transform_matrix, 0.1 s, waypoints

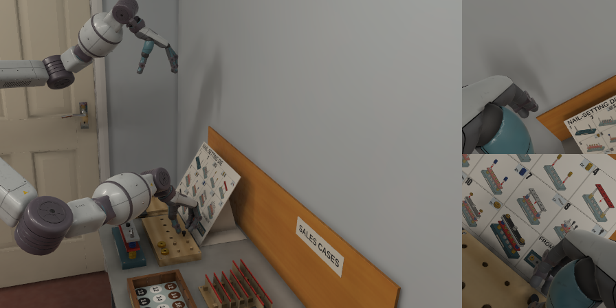R 780 -229 63, 3 0 -100, 100 8 3, 21, tips 21 38 153, 34 79 154, 9 79 155. L 800 131 587, 0 0 -100, -100 0 0, 119, tips 22 14 152, 30 -130 154, 6 -130 154. Base. Camera 236 -1608 888, 44 83 -34, 89 -45 5
right matrix: -0.080 0.996 0.032 0.780 0.997 0.080 0.001 -0.229 -0.002 0.032 -0.999 0.063; gripper: 0.021; thumb: 0.021 0.038 0.153; index: 0.034 0.079 0.154; middle: 0.009 0.079 0.155
left matrix: -0.002 -1.000 0.001 0.800 -1.000 0.002 -0.001 0.131 0.001 -0.001 -1.000 0.587; gripper: 0.119; thumb: 0.022 0.014 0.152; index: 0.030 -0.130 0.154; middle: 0.006 -0.130 0.154
base: 0.000 0.000 0.000

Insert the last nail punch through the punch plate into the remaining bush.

right matrix: -0.080 0.996 0.032 0.780 0.997 0.080 -0.001 -0.228 -0.004 0.031 -0.999 0.052; gripper: 0.012; thumb: 0.021 0.042 0.153; index: 0.034 0.075 0.154; middle: 0.009 0.075 0.155
left matrix: 0.001 -1.000 0.000 0.800 -1.000 -0.001 0.000 0.131 0.000 0.000 -1.000 0.587
